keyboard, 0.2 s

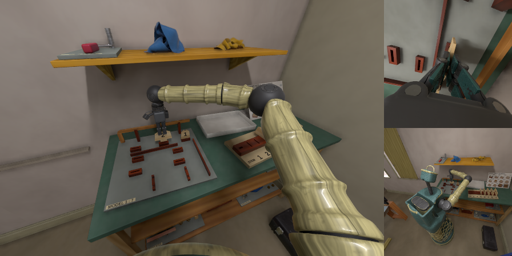R -180 464 613, 0 100 0, -29 0 96, 6. Base. Head 1 36. Camera 1484, 0 58 81, 100 0 0

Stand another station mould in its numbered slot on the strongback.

> d28 r22 s1 e4 x6
